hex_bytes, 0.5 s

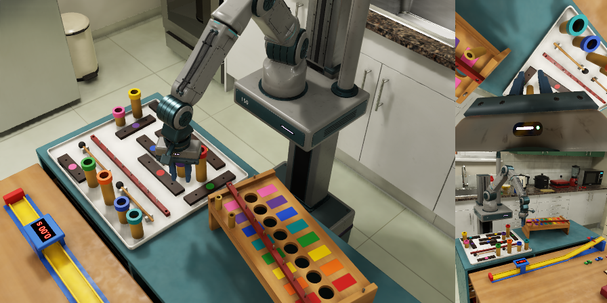R -128 1005 976, 0 100 1, -99 0 15, 28. Base. Camera 1181, 0 68 73, 100 0 0

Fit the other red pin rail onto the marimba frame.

4EBC6E9AF80380139ABF8800800800
